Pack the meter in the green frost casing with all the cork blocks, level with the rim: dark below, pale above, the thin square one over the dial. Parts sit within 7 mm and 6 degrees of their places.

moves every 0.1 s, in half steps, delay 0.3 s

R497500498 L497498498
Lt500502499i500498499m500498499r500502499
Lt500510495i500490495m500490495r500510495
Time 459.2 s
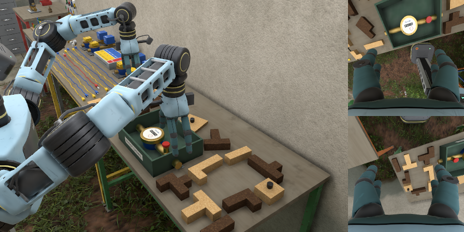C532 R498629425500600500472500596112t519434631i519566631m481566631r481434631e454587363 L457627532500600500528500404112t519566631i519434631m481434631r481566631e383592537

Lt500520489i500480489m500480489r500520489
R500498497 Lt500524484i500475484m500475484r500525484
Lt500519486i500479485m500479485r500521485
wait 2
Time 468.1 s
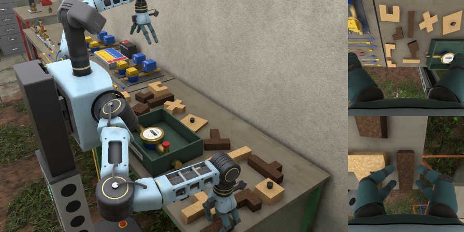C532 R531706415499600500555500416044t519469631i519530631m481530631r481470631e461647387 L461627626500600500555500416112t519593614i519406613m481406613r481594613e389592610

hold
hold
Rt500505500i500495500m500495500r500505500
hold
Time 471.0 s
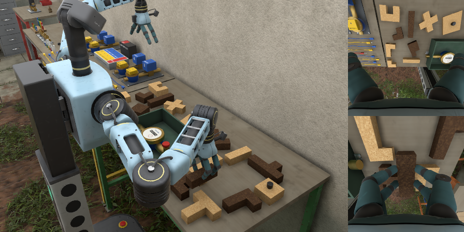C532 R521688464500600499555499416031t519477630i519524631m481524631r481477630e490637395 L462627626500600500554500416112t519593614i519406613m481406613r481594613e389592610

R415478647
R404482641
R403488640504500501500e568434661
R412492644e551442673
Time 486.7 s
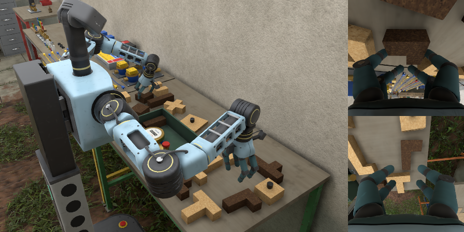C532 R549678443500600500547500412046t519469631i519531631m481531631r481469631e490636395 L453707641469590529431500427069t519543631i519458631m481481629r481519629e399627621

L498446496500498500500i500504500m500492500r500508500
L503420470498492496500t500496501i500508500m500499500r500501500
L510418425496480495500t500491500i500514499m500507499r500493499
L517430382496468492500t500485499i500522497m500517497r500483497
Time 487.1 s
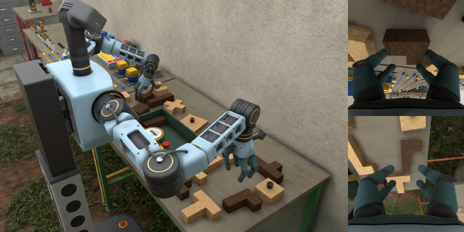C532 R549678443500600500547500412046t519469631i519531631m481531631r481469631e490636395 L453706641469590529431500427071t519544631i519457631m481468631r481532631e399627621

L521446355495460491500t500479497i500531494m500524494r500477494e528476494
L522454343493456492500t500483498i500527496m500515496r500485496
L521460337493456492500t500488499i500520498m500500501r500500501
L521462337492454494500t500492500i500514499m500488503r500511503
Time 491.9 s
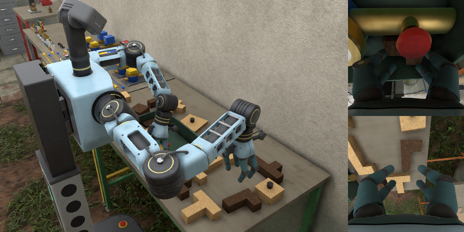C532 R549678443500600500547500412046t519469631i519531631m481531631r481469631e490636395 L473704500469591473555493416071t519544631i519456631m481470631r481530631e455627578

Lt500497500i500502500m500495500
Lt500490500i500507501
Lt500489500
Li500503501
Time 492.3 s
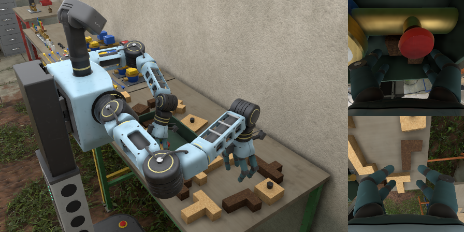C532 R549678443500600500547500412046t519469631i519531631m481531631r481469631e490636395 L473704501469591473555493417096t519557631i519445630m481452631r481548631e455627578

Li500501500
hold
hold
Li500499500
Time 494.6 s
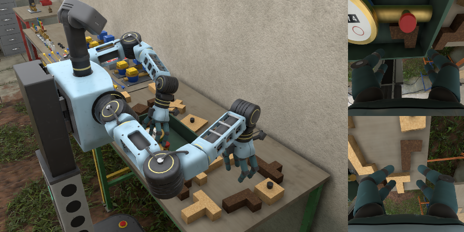C532 R549678442500600500547500412046t519469631i519531631m481531631r481469631e490636395 L476686502475593472555489417090t519553632i519448631m481447631r481553631e452618581

L485520493490494454500
L489520494493498477500
L494516498
hold
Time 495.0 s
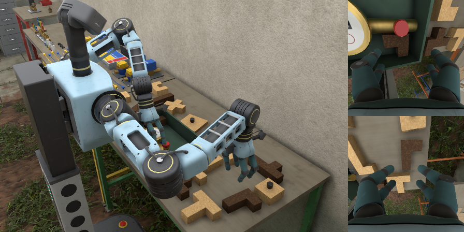C532 R548678443500600500547500412046t519469631i519531631m481531631r481469631e490636395 L475688501517593466552463423100t519558631i519442631m481443631r481557631e445604585

hold
hold
L497500500
hold
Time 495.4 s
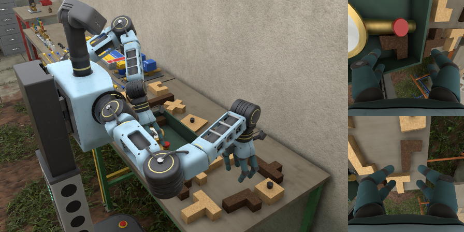C532 R549678443500600500547500412046t519469631i519531631m481531631r481469631e490636395 L474690500523591464549458424100t519558631i519442631m481443631r481557631e445602584

hold
L497522500
L497544500
L497554500
L500548500
L508530486
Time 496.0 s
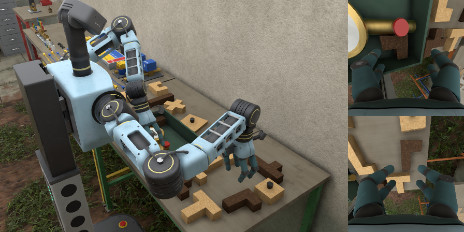C532 R549678443500600500547500412046t519469631i519531631m481531631r481469631e490636395 L474691500523591464549458424100t519558631i519442631m481443631r481557631e445602584

L515514474
L518504466
L517498468
L511498479
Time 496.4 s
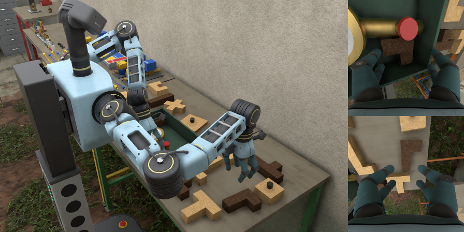C532 R549678443500600500547500412046t519469631i519531631m481531631r481469631e490636395 L475699500523591464549458424100t519558631i519442631m481443631r481557631e448607582

L505492491
L498464499e490476503
L495430504
L495406504
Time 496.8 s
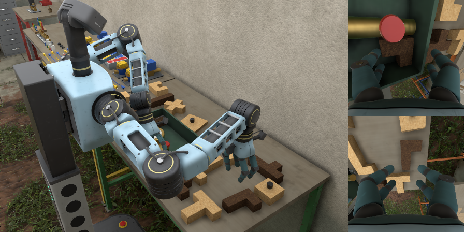C532 R549678442500600500547500412046t519469631i519531631m481531631r481469631e490636395 L478700495523591465549458424100t519558631i519442631m481443631r481557631e451609577

L496404502
L496432502
L497464500
L497488500
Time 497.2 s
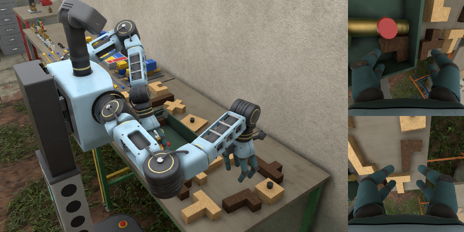C532 R549678443500600500547500412046t519469631i519531631m481531631r481469631e490636395 L478689495523591464549458424100t519558631i519441631m481443631r481557631e447602580

hold
hold
hold
R497504500500528500500 L488498531503496502500t500496500i500504500m500504500r500496500
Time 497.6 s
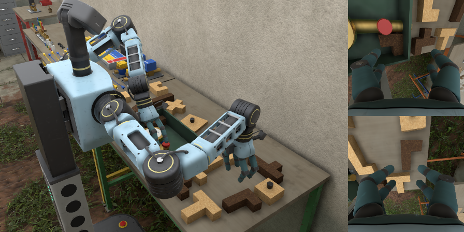C532 R549678443500600500547500412046t519469631i519531631m481531631r481469631e490636395 L478682495523591464549458424100t519558631i519441631m481443631r481557631e446601581

R497510500500558500500 L479496567505492506500
R497518500500590500500 L470494608509488512500i500504500m500504500r500496500
R496522502498610499500e497510500 L462494632510486513500t500496500i500504500m500504500r500496500
R497524500498622499500 L458494647512484514500i500504500e411494593
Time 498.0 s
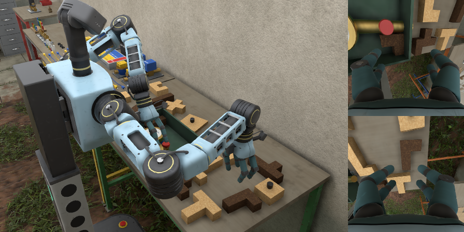C532 R549678442500600500540500408046t519469631i519531631m481531631r481469631e490636395 L477682497523591465550459424097t519556632i519443631m481444631r481556631e445601582

R497526500500628497500 L456492650513484515500i500506501m500506501r500494501e401496590
R497526498501630498500 L456492650513484515500t500487501i500521501m500521501r500479501e393504584
R496526499501630498500 L457492651515484517500t500496500i500506500m500506500r500494500e388512578
R497526500500630500500 L459494652515482517500t500488500i500517499m500517499r500483499e383518567
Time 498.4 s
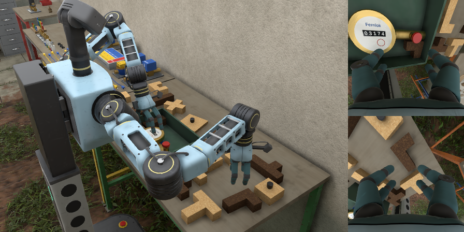C532 R549683443500600499470499405046t519469631i519531631m481531631r481469631e490637395 L471681522518594473560467427087t519551631i519448631m481449631r481551632e430599600

R497526500500630500500 L460494654516482515500t500506499i500490499m500490499r500510499e382520555
R497526500498630499500 L457494654516482515500i500490499e382524545
R498526499498630499500 L454492651515482514500r500513499e382530535
R497526500498630499500 L453492650515482514500e386534526
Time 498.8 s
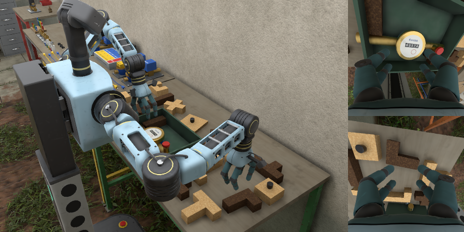C532 R549687442500600500413500450046t519469631i519531631m481531631r481469631e489638394 L464680547513597481570478432064t519542632i519462632m481462632r481538632e410602612

R497526500500630500500 L453494650517482513500e394542520
R497526500501630498500 L454494651517482513500e402556516
R498526499500628500500 L456494650517484513500
R498522499500614500500 L460494634516484512500
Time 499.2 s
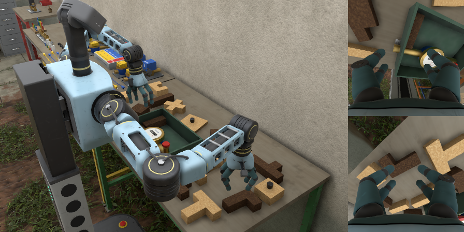C532 R549691442500600499401500513046t519469631i519531631m481531631r481469631e489638394 L458679569508599488577486437084t519550631i519450631m481450632r481550631e394606617

R498518499500594500500 L467496608514488508500e452542501
R497512500500566500500 L478498569511492506500
R498508499500542500500
L493498512
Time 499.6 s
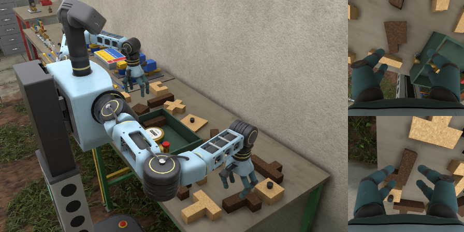C532 R549696442500600500438500578046t519469631i519531631m481531631r481469631e489638394 L450678594502600497583497445084t519550631i519450631m481450632r481550631e377617619

L498498503
hold
hold
R496524499500500497500
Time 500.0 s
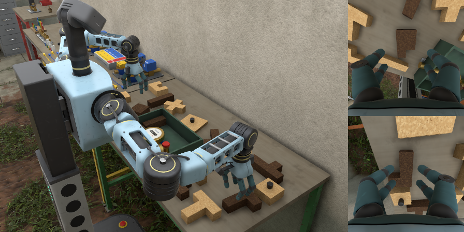C532 R549697442499600500453500588046t519469631i519531631m481531631r481469631e489637395 L449678599500600500584500446084t519550631i519450631m481450632r481550631e375619619

R494550498
R494562498
R496556499
R497536500
hold
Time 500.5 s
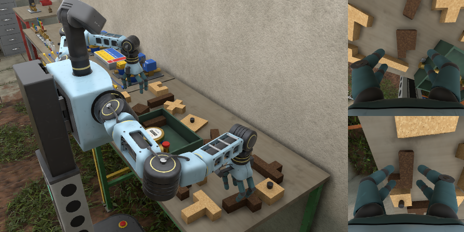C532 R548702442500600499453501589046t519469631i519531631m481531631r481469631e489637395 L449678599500600500584500446084t519550631i519450631m481450632r481550631e375619619

R498504499
hold
hold
Rt500506500i500495500m500495500r500505500
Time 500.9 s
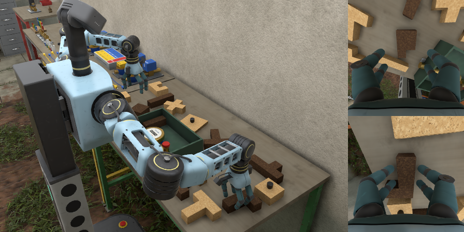C532 R548708442500600500453501588046t519469631i519531631m481531631r481469631e490637395 L449678599500600500584500446084t519550631i519450631m481450632r481550631e375619619

hold
Rt500506500i500495500m500495500r500505500
Rt500505500i500495500m500495500r500506500
Rt500502500i500499500m500499500r500502500
Rt500510497i500486496m500486496r500514496
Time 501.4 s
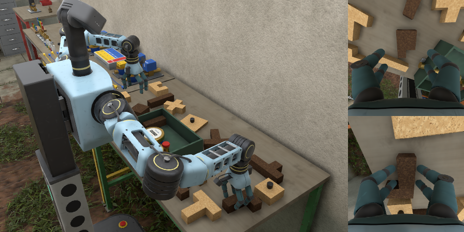C532 R548708442500600500453501588038t519474632i519528631m481528631r481472631e490637395 L449678599500600500584500446084t519550631i519450631m481450632r481550631e375619619

Rt500517494i500475491m500475491r500524491
Rt500518493i500472489m500473489r500526489
Rt500515494i500476491m500476491r500522491
Rt500514495i500478492m500478492r500520492
Rt500513496i500479493m500479493r500519493
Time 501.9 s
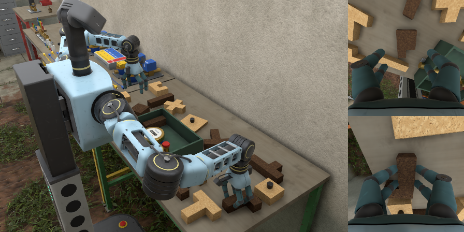C532 R548708442500600500453501588031t519477631i519525631m481525631r481477631e490637395 L449678599500600500584500446084t519550631i519450631m481450632r481550631e375619619

Ri500477492m500478492r500520493
Rt500514496m500477492r500521493
hold
R497492500
R496462502500498500500
R493430510500490500500
R478416539500454500500t500513496m500478493r500520493
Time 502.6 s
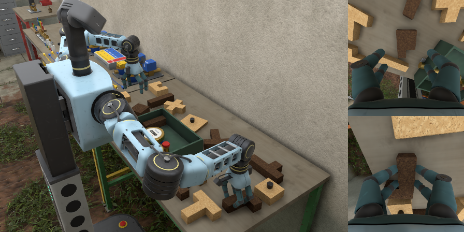C532 R548708442500600500453501588031t519478630i519525631m481524631r481477631e490637395 L449678599500600500584500446084t519550631i519450631m481450632r481550631e375619619

R460424572500416500500
R444442599500384500500
R439456609499372502500i500478493m500479493
R436462612499366502500
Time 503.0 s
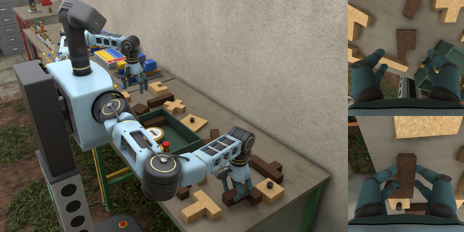C532 R547700444501600500447501585031t519478630i519525631m481524631r481477631e489637394 L449678599500600500584500446084t519550631i519450631m481450632r481550631e375619619

R436464612500364503500
R436466612502364501500
R436468612502364501500
R438468614502366501500e564454567
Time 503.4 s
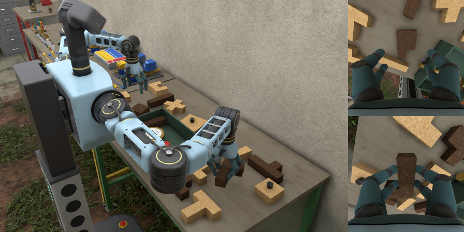C532 R538691461501600499405501532031t519478630i519525631m481524631r481477631e495633398 L449678599500600500584500446084t519550631i519450631m481450632r481550631e375619619

R437470615502366501500e566450578
R438476614502366501500e563446589
R436484612502364501500e559452598
R436490612502364501500i500479493r500519494e554456607
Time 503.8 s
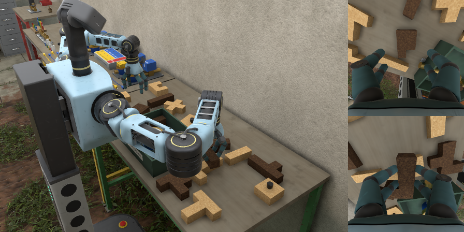C532 R528686479501600500410501457031t519478630i519525631m481524631r481477631e505628406 L449678599500600500584500446084t519550631i519450631m481450632r481550631e375619619

R436492612502364501500
R436494612502366501500
R440496608502372501500
R449506589502394501500
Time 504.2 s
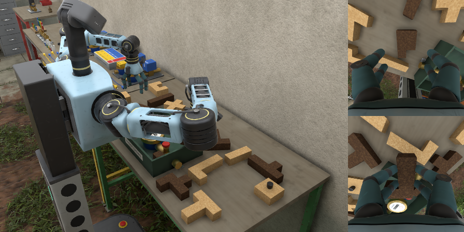C532 R518682498501600500466500406031t519478630i519525631m481524631r481477631e515619422 L449678599500600500584500446084t519550631i519450631m481450632r481550631e375619619

R462516566502424501500
R478520536503456500500
R489518514
hold
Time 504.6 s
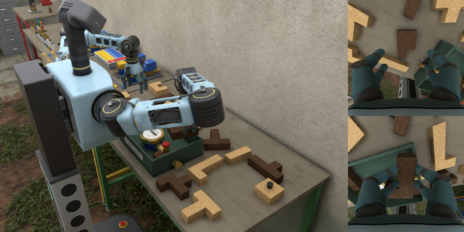C532 R508682517500600499542499409031t519478630i519525631m481524631r481477631e521616444 L449678599500600500584500446084t519550631i519450631m481450632r481550631e375619619

R498504499502498501500
Re499494502
hold
hold
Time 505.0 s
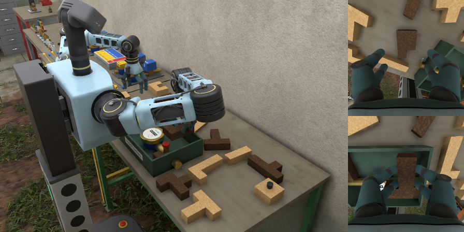C532 R506685520501600500554500416031t519478630i519525631m481524631r481477631e522616447 L449678599500600500584500446084t519550631i519450631m481450632r481550631e375619619

hold
hold
hold
hold
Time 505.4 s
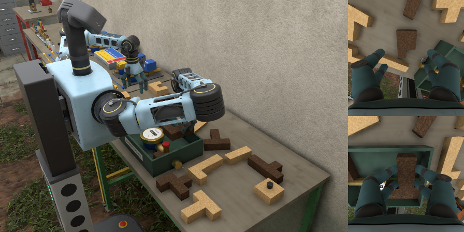C532 R506685520500600500554500416031t519478630i519525631m481524631r481477631e522616447 L449678599500600500584500446084t519550631i519450631m481450632r481550631e375619619

R500500497
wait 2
R497504500500498500500
R496508502
R496526502499496502500
R497544500
R498558499
R498564499500500500500
